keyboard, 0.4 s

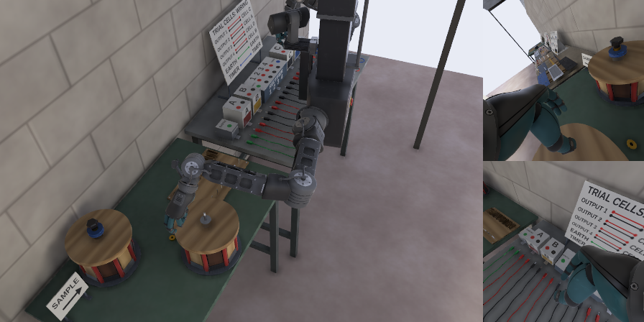R 152 1096 1870, 29 88 -38, -90 38 21, 13, tips 15 27 125, 15 66 126, 6 43 74, -10 40 66. L -288 1198 910, -3 100 4, 51 -1 86, 54, tips 15 -12 125, 24 -82 125, 6 -82 125, -10 -41 66. Base. Camera 1434, -4 71 70, 100 6 0

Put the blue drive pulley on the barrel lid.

B 0 0 10.7
